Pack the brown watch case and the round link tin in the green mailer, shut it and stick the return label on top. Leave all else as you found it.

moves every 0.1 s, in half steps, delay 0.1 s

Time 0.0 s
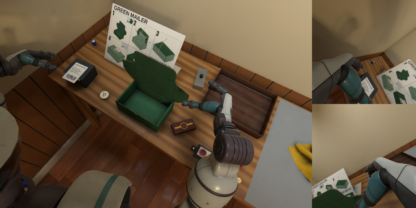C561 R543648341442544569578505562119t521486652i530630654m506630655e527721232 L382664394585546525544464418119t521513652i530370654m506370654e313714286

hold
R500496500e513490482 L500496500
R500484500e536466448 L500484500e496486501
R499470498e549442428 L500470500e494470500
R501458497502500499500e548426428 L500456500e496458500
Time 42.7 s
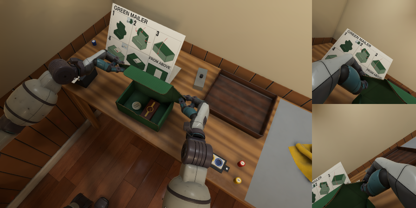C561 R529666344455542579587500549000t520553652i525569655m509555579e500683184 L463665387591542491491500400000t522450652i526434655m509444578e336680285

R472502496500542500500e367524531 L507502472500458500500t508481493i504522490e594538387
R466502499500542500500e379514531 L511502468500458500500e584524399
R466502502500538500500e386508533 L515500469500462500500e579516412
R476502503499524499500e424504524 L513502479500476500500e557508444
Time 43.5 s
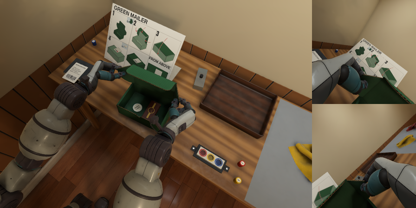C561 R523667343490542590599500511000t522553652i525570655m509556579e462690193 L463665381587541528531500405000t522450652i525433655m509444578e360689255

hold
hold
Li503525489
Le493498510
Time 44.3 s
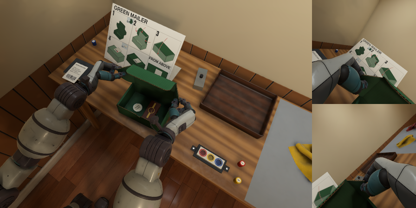C561 R523667343490542590599500511000t522553652i525570655m509556579e462690193 L463665381587541528531500405000t522449652i525433655m509444578e355688259

Li502526488e443482556
Le444480558
Li502525489e447478558
Li505523490e450476558
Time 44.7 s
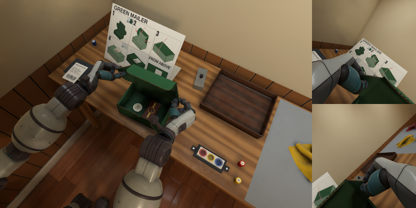C561 R523667343491542590599500511000t522553652i525570655m509556579e462690193 L463665381587541528531500405000t522450652i525433655m509444578e343685270

Rt504519492i504477490 Le451474559
Le456472558
hold
hold
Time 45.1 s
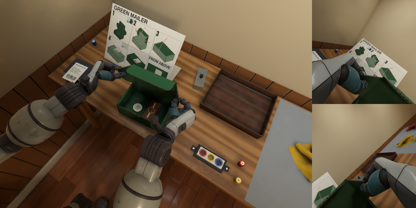C561 R523667343491542590599500511000t522553653i525569655m509556579e462690193 L463665381587541528531500405000t522450652i525433655m509444578e332680280

hold
hold
Re523500492
R496502504e553498481
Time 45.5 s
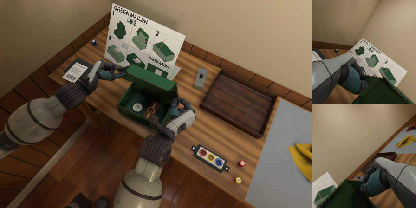C561 R523667343490542590599500511000t522552653i525569655m509556579e462690193 L463665381587541528531500405000t522450652i525433655m509444578e331679282

Re574496474
Re580492474
Re581490476
R496502504e584486479
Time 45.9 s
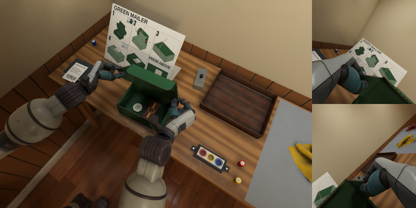C561 R523667343491542590599499510000t522552653i525569655m509556579e474689188 L463665381587541528531500405000t522450652i525433655m509444578e331679282

Re586484480
Re585480483
Re585476486
Re587474487
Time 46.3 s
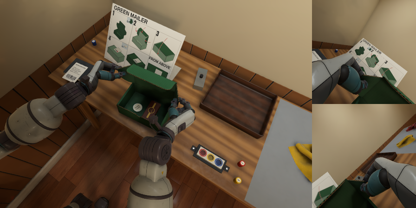C561 R523667343491542590599499510000t522552653i525569655m509556579e490686184 L463665381587541528531500405000t522450652i525433655m509444578e331679282

R496504504e585472492
R496504504499498501500e585470494
Re578468498 L504502499500500503500
R487504504499510501500e518494516 L510502490500488503500e539520472
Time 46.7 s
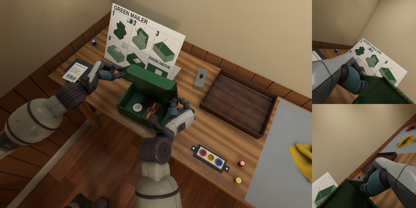C561 R523667343491542590600499510000t522552653i525569655m509556579e506681183 L463665381587541528531500405000t522450652i525433655m509444578e331679282

R473506503499526501500e442526538 L516502479500472500500e586542428
R466504505499532501500e409540549 L522506471500462500500e618550403
R466504507500528500500 L528504471499462501500e619540419
R470504509500512500500 L530502477499462501500e601524452
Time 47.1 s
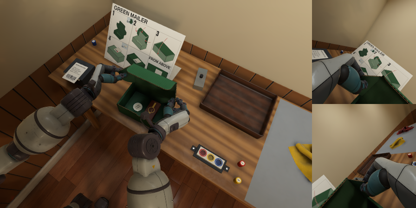C561 R520667343504542591600500495000t522552653i525569655m509556579e500683188 L465665379581541542546500411000t522450652i525433655m509444578e345685270

R470504506499496501500t503517494i503480492 L530500483501464501500e580514480
R476504503497480500500t501508497i501492497 L526500484501470501500e561508501
R479504504499468499500t499501499i501500500 L523502484499476501500t507483493i505524489e543504517
R483504502500460500500t499501499i501500500 L519500488499484501500e529502525
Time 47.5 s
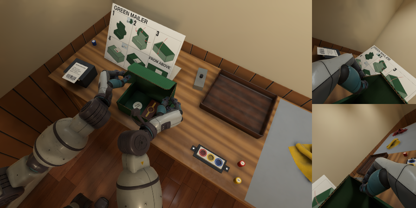C561 R515667344506542591600500494000t523550653i524570655m509556579e496685190 L469665376568541561567500426000t523451653i525433655m509444578e361689264

R484504501499458501500t499502499i500499500 L516502493499490501500e518500525
R486506497499458501500t499503499i500497499 L511504498499496501500t505480493e508500517
R485504495500460500500t499502499i500497499
R486504494500470500500t498497499i500498498m500500502
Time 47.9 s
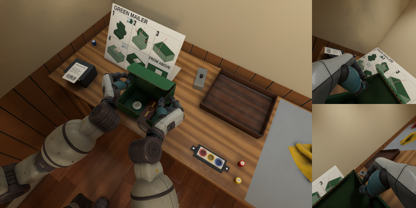C561 R512667343482542589598499520001t523545654i524578656m509556579e513678182 L471665375562541567574500432000t523453653i525435655m509444578e365689268

Rt498490498i500502497m500498505
Rt499487500i499509498m500499509
R499500501t500488500i499512498m500499505
Rt500493501i498511500m500500503
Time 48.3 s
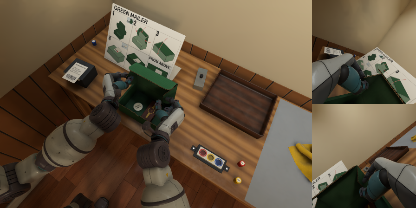C561 R509667342471542586595499532009t521538652i523581654m509554584e521673178 L471665374562542567573500432000t523452653i525435654m509444578e365689268

Ri499507500m500500506
Ri499504501
Ri500501501
Ri500499501 Lt504480492
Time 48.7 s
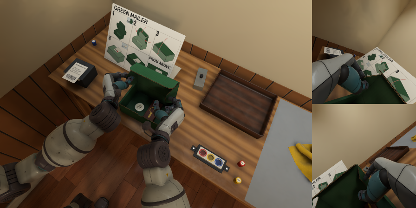C561 R509667342471542586595500532022t521531653i522592653m509554591e521673178 L471665374562542566573500432000t523452653i525435654m509444578e365689269

Ri500498501
Ri500497501
Ri500497500
Ri500496500
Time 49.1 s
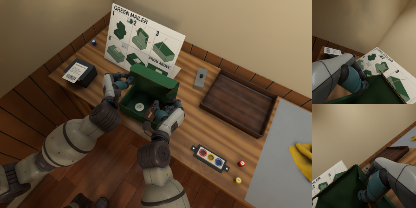C561 R509667342471542586595499532022t521531653i522591655m509554592e522673178 L471665374562542566573500432000t523452653i525435654m509444578e365689269

hold
R500500500499498501500i500496500 L503500497500494500500e508500506
R501500501500494500500i500496499 L509500495500484500500e525500515
R504500502500492500500i500496499 L513500493500476500500e542500524
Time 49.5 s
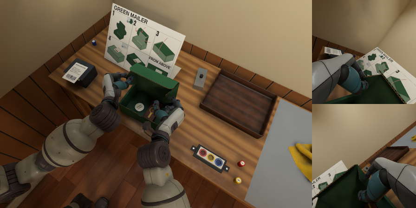C561 R509667342471542586595500532021t521531653i522590655m509554592e522673178 L471665374561542567574500433000t523452653i525435654m509444578e366689269

R507502502500492500500i500496499 L516500491500472500500e548498531
R506500500500492500500 L516500491501470501500e553496536
R506500500500492500500 L514500492500470503500e554494537
R504500499500492500500 L512500492499476501500t503481493i504523490e546494531
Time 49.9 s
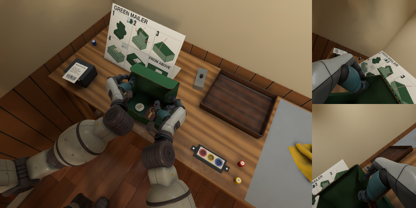C561 R510667343466542584593500537019t521531653i522586654m509554592e526670177 L473665373547541578585500448000t523452652i525435654m509444578e374689275

Ri500499500 Le525496518
L501500499500496500500
R499500501i500501500 Li503524489
hold
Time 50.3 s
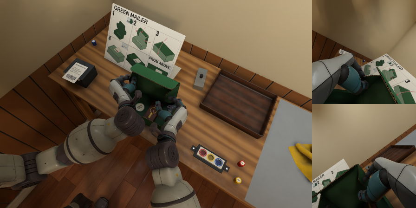C561 R511667342464542583591500540019t521531653i522586654m509554592e529667177 L474665372539542582591500458000t524452652i527434655m509444578e380688279

hold
R493514487500492492500 L495512486504500499500
R485528473499484482500i500500501 L485524470510500496500
R483538464498482474500 L479536463513500493500e451506474
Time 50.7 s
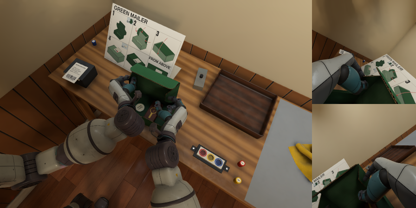C561 R510668342463543582591498542019t521531653i522587654m509555592e530667176 L473666372539541583591500458000t523451652i525435655m509444578e379688278

R486540467498482472500t500498500i499502501 L480542467516500493500e450504479
R487544474498482469500 L484546471516500493500e454502480
R497542476498484469500t500499500i500501500 L488548476513500493500e461500482
R528528460499490482500i500501499e523464454 L491544481511500495500
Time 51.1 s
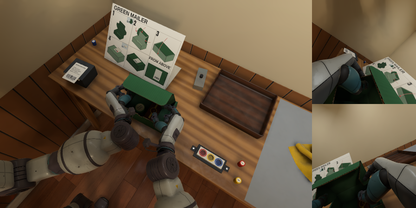C561 R507677334462552577582480553021t521530653i522588655m509555592e533662168 L469672365540529587591500458000t524452653i525435655m509444578e370689273

R559508443500496492500e533444436 L493538487510502496500
R563480438499496493500 L495534491509504497500
R543456449498494486500 L495532494506508497500
R508432476494492476500i500498500 L496524498501518499500t500481493
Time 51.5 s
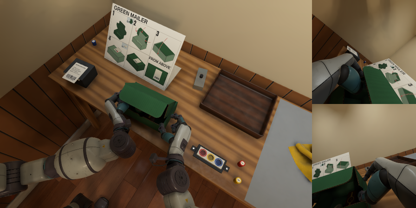C561 R516679324464556575577472558022t521530653i522589655m509555592e540652157 L468679361542520588590500457000t524452653i525435655m509444578e364688271

R476416503490490469500 L494512503500526500500
R457412530488490467500i500498500 L493504507500528500500
R449424545488488467500t500501500e554482590 L493504507500528500500
R439446557488488467500t500502500e535508610 L496504504499518501500
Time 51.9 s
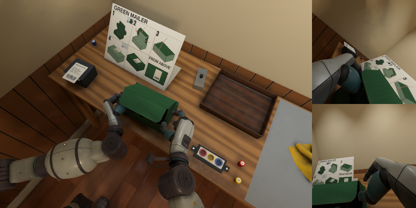C561 R514663323473567569566461564021t521530653i522588655m509555592e552641160 L467682361555518581583500444000t524453653i525436654m509444578e353686274

R430466563487488466500t501506499i501496499m500500499e513528622 L499504501499508501500
R417482561488488467500t500501500i500499500m500500501e492542626 Lt500478492i504522490
R418492552490490469500t500501500i500499500m500500501e482542615
R445498529494494479500t500505499i500495500m500500498e485528574
